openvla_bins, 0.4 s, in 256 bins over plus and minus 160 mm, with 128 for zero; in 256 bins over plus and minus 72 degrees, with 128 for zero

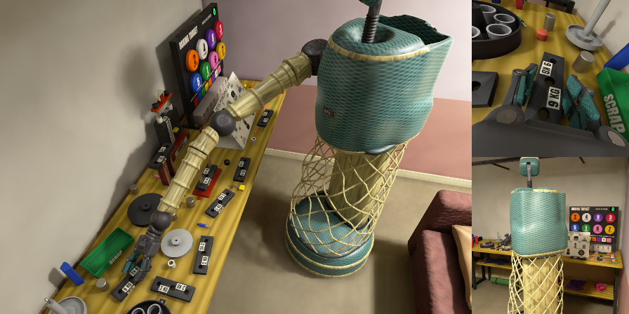R -410 466 1239, -44 89 -14, -83 -34 44, 55. Base. Camera 1194, -7 -72 -69

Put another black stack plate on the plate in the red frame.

131 109 116 130 124 124 104 128 128 128
